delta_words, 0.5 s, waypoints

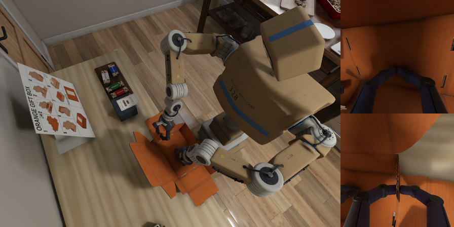R -3 875 317, -24 90 -37, -59 17 79, 0, tips 0 -5 128, 0 10 129. L 93 903 219, -24 95 18, 48 28 -83, 1, tips 0 8 144, 0 -10 147. Base. Camera 1781, 5 88 47, 100 -6 0

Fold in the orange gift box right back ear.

R right 16 down 19 away 9 tipnear 1 tipleft 2t500510493i500482487 L right 3 down 15 near 1 tipaway 0 open 29t500530508i500500500 B500500500
